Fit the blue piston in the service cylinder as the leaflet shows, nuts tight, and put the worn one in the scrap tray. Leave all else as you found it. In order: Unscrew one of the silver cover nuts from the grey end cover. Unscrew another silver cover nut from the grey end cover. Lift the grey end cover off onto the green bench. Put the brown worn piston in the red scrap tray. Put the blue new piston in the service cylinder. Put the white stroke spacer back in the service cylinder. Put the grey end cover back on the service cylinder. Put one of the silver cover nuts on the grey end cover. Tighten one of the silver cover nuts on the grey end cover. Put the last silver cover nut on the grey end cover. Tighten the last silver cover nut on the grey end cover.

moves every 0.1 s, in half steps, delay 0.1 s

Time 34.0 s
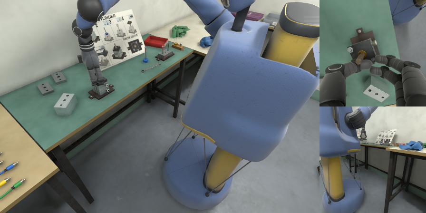C544 R428636432500600500556500417000t500486659i515514661m485503656e500508508

R507498493500400500500i500487493e520466466
R510498495502402502500e520468466
R510498497500402502500e521470470
R510498499500402500500e523470469
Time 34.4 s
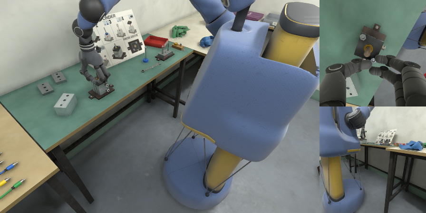C544 R429636431500600500597500476000t500487659i515514661m485502655e504501501

R510498499500402500500e522472465
R508498501502402500500e522472465
R508498503500408502500t500509495i500490495e523474467
R506498503500440502500t500503498i500496498e514484480
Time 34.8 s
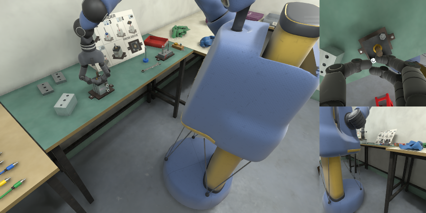C544 R431636431501600500587500548000t500487659i515514661m485502655e509494494

R504498502500482500500t500499500i500501500m500501500
R500498500500536500500t500498500i500502500m500502500
R498496498500578500500t500496500i500504500m500504500
R496498496500596500500t500495500i500505500m500505500e473530533
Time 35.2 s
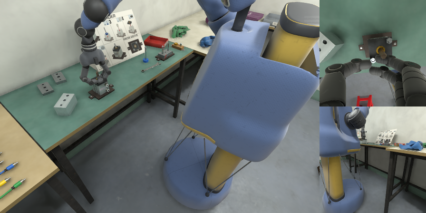C544 R431636431500600500580500560000t500486659i515515661m485502655e511493493

R496498496500598500500i500502500m500511503
R498498496500598500500i500500499m500510503
R496498498500600500500t500500499m500509503e473536531
R494500501500600500500m500505502
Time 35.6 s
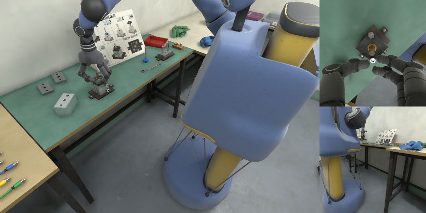C544 R430636431500600500599500490012t500481659i515518661m485512657e505500501

R496500500500598500500t500506500i500495500m500498502e475536527
R496500500500598500500
R498500500500590500500i500495500m500496501
R500500500500556498500t500499500i500494500m500495500
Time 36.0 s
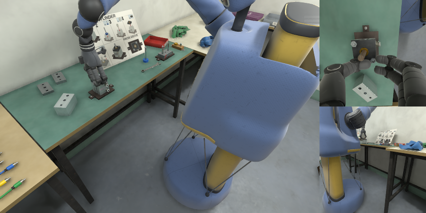C544 R428636432500600500565500424007t500485659i515515660m485514660e500507508

R502500500500518500500i500499499m500495500
R502500498t500500499i500498499m500498500
Rt500505497i500496497m500498498
Rt500510495i500492496m500496496
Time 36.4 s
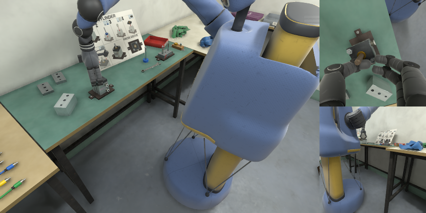C544 R428636432500600500543500410005t500484659i515513661m485509660e498511511

Rt500513493i500490494m500493495
R502496498
R502496496t500512493i500488494m500496498
Rm500497500
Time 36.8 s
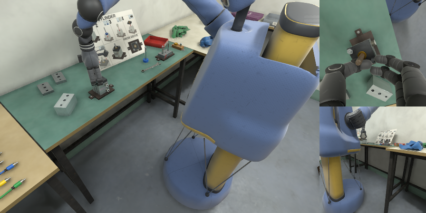C544 R428636432500600500544500410000t500487659i515514661m485503656e498511511

hold
Ri500487493
hold
R501496494500478500500e504490485
R503496492502438500500
R505496491502410500500t500513493i500486493m500498499
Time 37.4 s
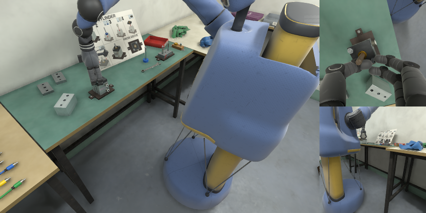C544 R428636432500600500550500413000t500487659i515513661m485501656e499509510

R507496491500402500500e519468470
R507496493500400500500e523466467
R510496495500402500500e521470468
R510496497500402500500e521470468
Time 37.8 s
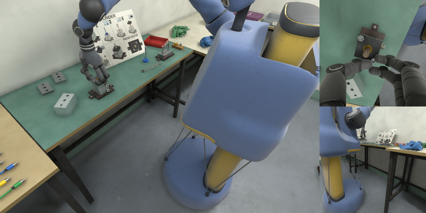C544 R429636431500600500594500467000t500487659i515513662m485501656e504502503

R510496499502404500500e522470465
R508496501502402500500e522472463
R508496501502402500500e522474463
R508496503500422500500t500506496i500493496m500499499e517480472
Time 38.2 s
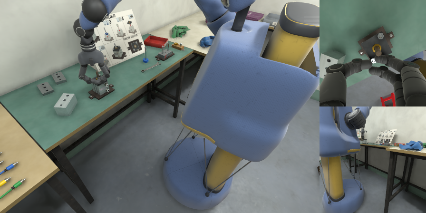C544 R430636431500600500592500540000t500487660i515513662m485501656e509495495

R506496501500458500500t500499500i500499500m500499500
R502496500500508500500t500498500i500501500m500502500
R500494498500560500500t500497500i500503500m500503500
R498496496500590500500t500496500i500504499m500505500e475528533
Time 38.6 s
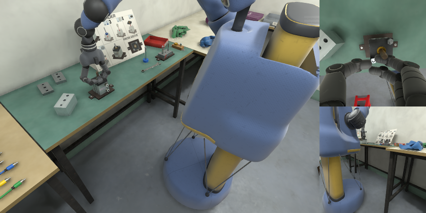C544 R431636431500600500575500566000t500486660i515514662m485501656e511492492

R496498496500598500500t500494499i500506499m500511501
R496498496500600500500t500497499i500503499m500511503
R496500498500598500500i500500499m500510503e473536529
R496500500500598500500
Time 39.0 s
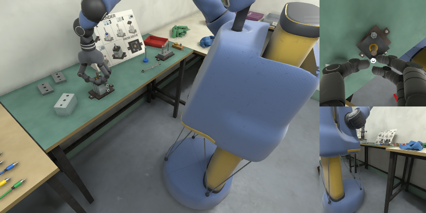C544 R430635431500600500600500499011t500481659i515519661m485510657e506499500

R496498500500598498500m500503502e475536527
R496498500500600498500t500507500i500494499m500497501
R496500500500598500500t500506500
R498502500500574500500t500505500i500494500m500495500e480528518
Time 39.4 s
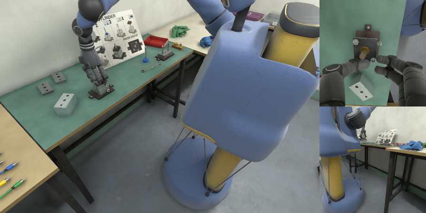C544 R429635432500600499571499430011t500482659i515517660m485515660e501507507

R500500500502534500500t500499500i500498500m500495500
R502498498502508500500i500500499m500495500
Rt500500499i500498499m500501500
Rt500505497i500496498m500499498
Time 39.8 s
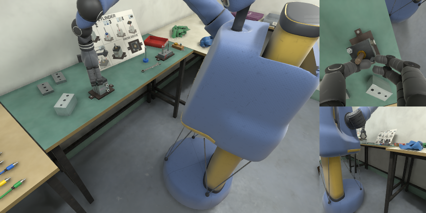C544 R428636432500600500544500410004t500484659i515513661m485509660e499510509

R502498500500476500500t500506497i500495498m500498498
R504498496500438500500
R505498493500412500500t500506497i500493497
R507498493500404500500t500506496i500492496m500498499e521468470
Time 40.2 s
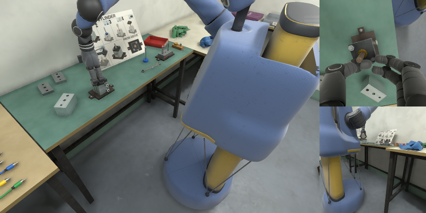C544 R428636432500600500562500422003t500486659i515514661m485508658e500508508

R508498495500402502500t500508495i500491495m500497498e525464467
R508498497500402502500t500509495i500490495m500497498e523468467
R508496499500402500500t500510494i500489494m500497498
R508496501502404500500t500511493i500488493m500497498
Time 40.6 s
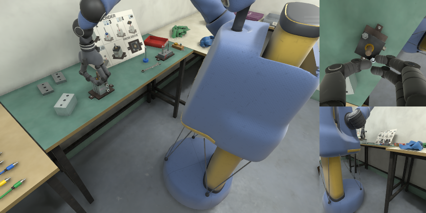C544 R430636431500600500599500486001t500486659i515514661m485505657e505500501

R506498501502404502500i500487493m500498499
R506498503500404500500t500512493i500486492m500497499e524472465
R506496503500424500500t500506497i500492497m500499500
R502496504500460500500t500499500i500499500m500501500
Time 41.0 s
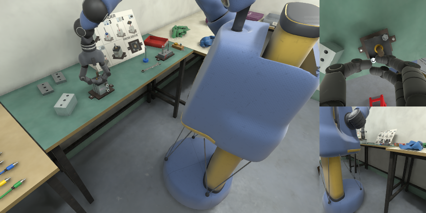C544 R431636431500600500582500557000t500487659i515515661m485502655e510493493

R500496500500510500500t500498500i500501500m500503501
R498496498500562502500t500497500i500503500m500504501
R496498496498592500500t500496500i500505500m500505501e474528537
R496498496498598500500t500496499m500509501
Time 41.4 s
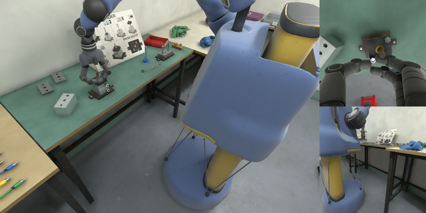C544 R431635431500600500585500553002t500485659i515515661m485504656e510494494

R496498496500598500500i500501499m500509502
R498498496500598500500t500499500m500508503
R496498498500598500500i500499499m500505503e473536527
R496498500500596498500m500503502
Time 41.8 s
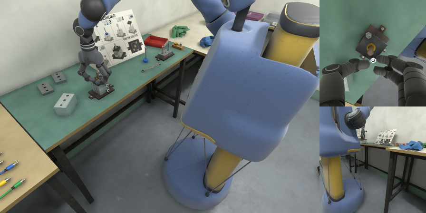C544 R430635431500600499598500480012t500481658i515518661m485514658e504501503

R496500500500598498500t500506500i500495500m500496501e475536525
R496502502502598500500
R498500502502574500500i500495500
R500500500500534500500t500499500i500495500m500495500
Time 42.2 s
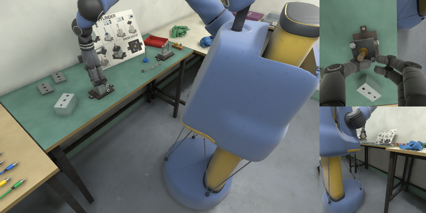C544 R428636432500600500557500418006t500485659i515515660m485513660e499508509

Ri500500499m500495500
Rt500501498i500498498m500499499
Rt500507496i500495496m500497497
Rt500511494i500491496m500495496
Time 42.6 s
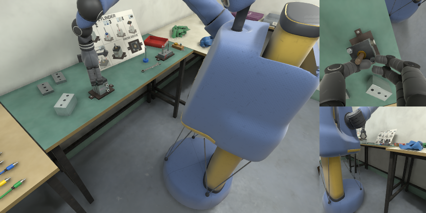C544 R428636432500600500544500410004t500485659i515513660m485508660e498510510

R502498498500494500500t500512493i500489495m500494496
R504498496500458500500m500495497
R505498493502420500500t500512493i500487494e515472472
R507498493502406500500m500498500
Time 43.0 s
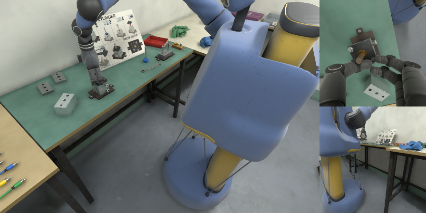C544 R428636432500600500556500417000t500487659i515514660m485503655e499509509

R507498493500402500500e523468469
R508498495500402500500e523468469
R510498497500402502500e523468469
R508498499500404502500e523470469
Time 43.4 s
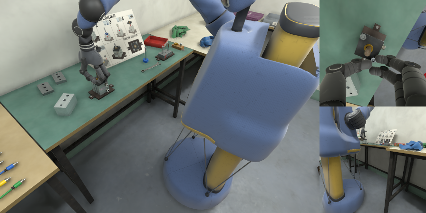C544 R429635431500600500597500477000t500487659i515514661m485502656e504501502

R508498501500402500500e523472467
R508498503502404500500t500512493i500485493m500498500e522472465
R506498503502410502500t500510495i500489495e521474468
R504498504500440502500t500503498i500496498m500499500
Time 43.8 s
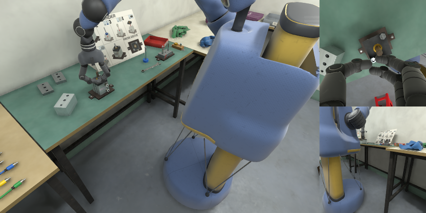C544 R431635431500600500587500549000t500487659i515515661m485502656e510494494

R502498502500484500500t500499500i500500499m500501500
R498498500500536500500t500498500i500502500m500503500
R496498498500580500500t500497500i500504500m500504500e477526531
R496498496498598500500t500495500i500505501m500505500
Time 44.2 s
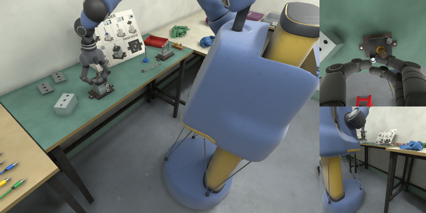C544 R431635431500600500579500561000t500486659i515515661m485502656e511493493

R498498496498600500500i500504500m500510502e472534535
R498498496500600500500t500497499i500500499m500511503
R496498496500600500500t500499499m500509503
R496500498500598500500i500498499e473536527
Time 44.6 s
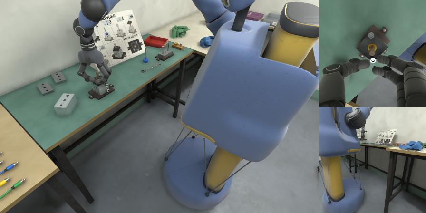C544 R430635431500600500599500489011t500481659i515519661m485511658e505500501

R496500502500598498500t500506500i500495500m500497502
R496500502500596498500i500495500m500496501
R496500502500592500500i500495500e478536522
R500500500502556500500t500499500i500494500m500495500
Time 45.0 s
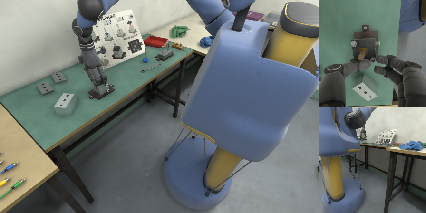C544 R428635432500600499565499424007t500485659i515515661m485513660e500508509

Rt500499499i500499499m500495500
Rt500504497i500496497m500497498
Rt500509495i500495496m500496497
R500498498500492500500t500510494i500494496m500497496
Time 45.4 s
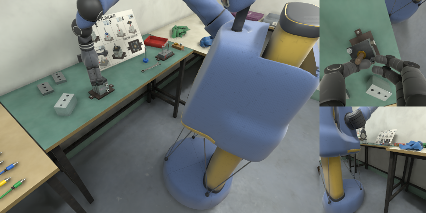C544 R428636432500600500544500410004t500484659i515513661m485508660e499510510

R504498496500458500500i500492496m500497498
R505498493500424500500t500508495i500493496
R505496493500436500500t500502499i500497499m500500501e512478481
R504496496500472500500t500498501i500501500m500502501
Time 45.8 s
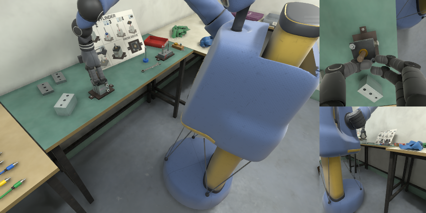C544 R428636432500600500569500427001t500486658i515514661m485505657e500508508

R502496498500506500500t500497500i500502500m500504501
R500496498500528500500t500496500i500504500m500505501
R500498500500538500500t500496500m500508501
R500500502500538500500t500505500i500496499m500499502
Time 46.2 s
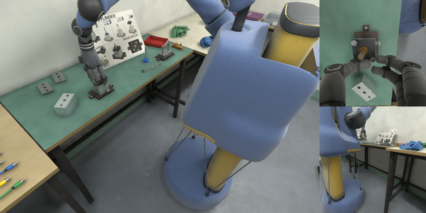C544 R429635431500600500570500429006t500483659i515516661m485508658e500507507

R500500500500538500500
R500500500500536500500i500494500m500497502e493512507
R502500500500522500500t500501499i500499500m500501500
Rt500505497i500496498m500499499
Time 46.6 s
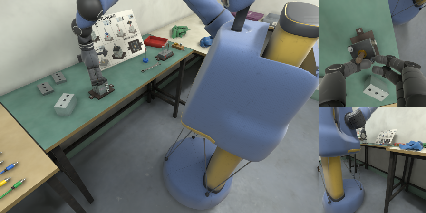C544 R428635432500600499547499412003t500485660i515514661m485508660e499510510

R502500498502502500500t500509494i500493495m500495496
Rt500513492i500491494m500491495
R502498498500494500500i500490494m500493496
R504498496500460500500t500513492i500489494m500495498
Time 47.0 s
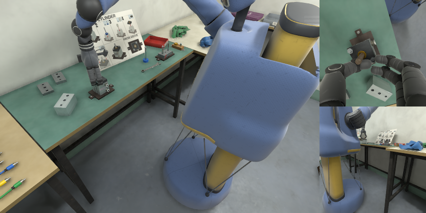C544 R428636432500600500544500410001t500486659i515514660m485504657e499510509

R505498493500424500500t500511494i500490495
R505498491500436502500t500504498i500495498m500500501
R505496493500468502500t500499500i500499500m500501500
R504496498500502500500t500498500i500502500m500503500
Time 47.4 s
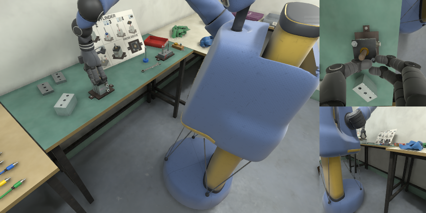C544 R429636432500600500574500433000t500487659i515515661m485501656e501507507

R500498498500526498500t500497500i500504500m500504500e494508503
R500498500500536500500t500496499i500505500m500505500
R500498500500536500500t500504499i500496499m500503504
R500500500500536500500t500507499
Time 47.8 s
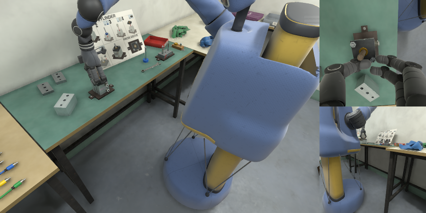C544 R429635432500600500565500424005t500483659i515517661m485505656e500507508

R500500500500536500500
R502500498500524500500t500501499i500499500m500501501
R502500498500510500500t500505496i500497498m500498499
Rt500509494i500493496m500495497
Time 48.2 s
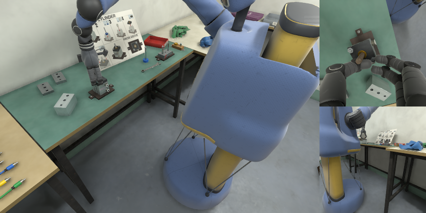C544 R428635432500600500545500411002t500486660i515514661m485507660e498510510

Rt500513492i500490495m500492495
R502498498500496500500
R504498496500464500500t500514491i500489494
R505498491500424500500t500512492i500489495m500497499e513474474
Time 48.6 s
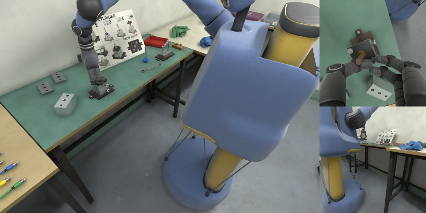C544 R428636432500600500544500410000t500486660i515515661m485501656e498511510

R505498491502432502500t500505497i500495498m500499500
R505496493500466502500t500499500i500499500m500501500
R504496498500498500500t500498500i500502500m500502500
R500498500500522500500t500497500i500504500m500504500
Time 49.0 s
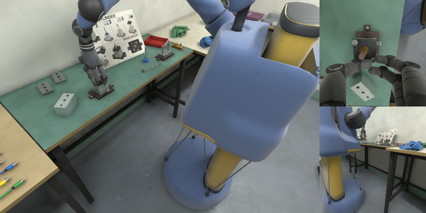C544 R429635431500600500576500436000t500486660i515514661m485500656e501506507

R500498500500536500500t500496500i500506500m500505500
R500498500500538500500t500502499i500498499m500505504
R500498500500538500500t500507499i500494499m500503504e491514507
R500500500500536500500i500494499
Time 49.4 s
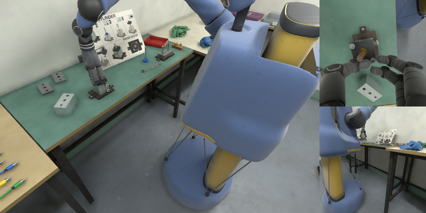C544 R429635432500600500560500420006t500483660i515518661m485505657e499509509

R500500498500526500500t500501499i500495500
Rt500505496i500497498m500498499
Rt500509493i500494496m500495496
Rt500514491i500491494m500492495
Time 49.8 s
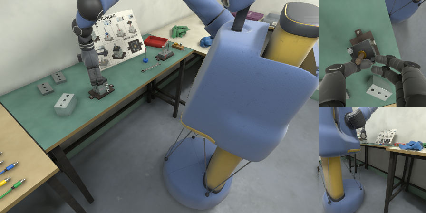C544 R428635432500600500544500410003t500485660i515514661m485507660e498510510

R502498498500498500500m500493496
R504498496500470500500t500512493i500491496m500497499
R505498491500430500500t500510494i500492496e512476477
R505498489500408500500t500509495m500501501e519468468
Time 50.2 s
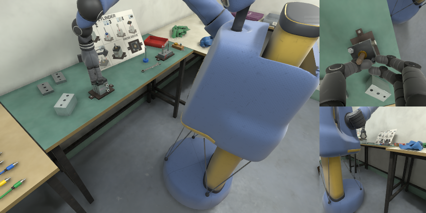C544 R428636432500600500552500414000t500487659i515515660m485500656e499510510

R507496491502400500500t500508495
R509496493502400500500i500493496
R509498493500400500500t500507495
R510498495500400500500i500494497m500501500e523468469
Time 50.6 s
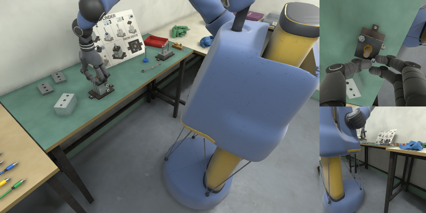C544 R429636432500600500595500470000t500486660i515514660m485501657e504502502

R510496497500402500500e524466465
R510496499500402500500e524470465
R510496501500402500500t500506496i500495497e524472465
R508496501500430502500t500503498i500498499
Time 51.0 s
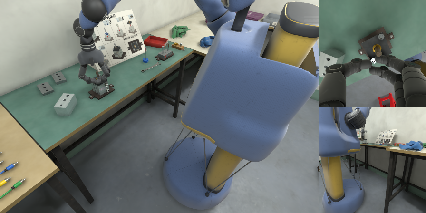C544 R430636431500600500590500543000t500486660i515514660m485502657e509495495

R506496499500466502500t500499500i500501500
R502496498500518500500t500498500i500502500m500502500
R498496498500568500500t500496500i500504500m500503500
R496498498500592500500t500495500i500506500m500510501e474530535
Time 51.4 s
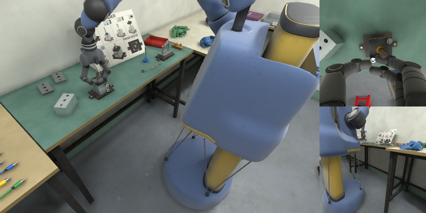C544 R431635431500600500577500564001t500486660i515515660m485502657e511493493

R496498496500598500500i500503500m500512502
R495498494500598500500t500498499i500499500m500511502e473534531
R496500496500598500500t500500499m500507502
R496500500500600500500e473536531
